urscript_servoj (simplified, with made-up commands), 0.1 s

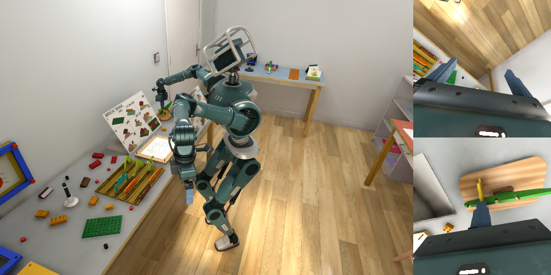R joints 95 87 -117 71 -82 68 20, 343 -643 85, 1 -1 -100, -62 -78 1, 0. L joints 112 1 85 80 69 98 97, 388 550 361, 0 0 -100, 0 100 0, 110. Torso joints 397. Base. Camera 488 1109 932, -24 -80 -55, -96 27 3
right: servoj([1.6493, 1.5215, -2.0498, 1.2329, -1.4341, 1.1873, 0.3562])
right: rq_move(255)
left: servoj([1.9620, 0.0158, 1.4879, 1.3909, 1.1960, 1.7089, 1.6916])
left: rq_move(0)
set_torso([0.397])
set_base([0.000, 0.000, 0.0000])

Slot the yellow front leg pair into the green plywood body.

right: servoj([1.6445, 1.5275, -2.0474, 1.2342, -1.4275, 1.1939, 0.3446])
left: servoj([1.9649, 0.0114, 1.4845, 1.3903, 1.1931, 1.7126, 1.6946])
set_torso([0.395])
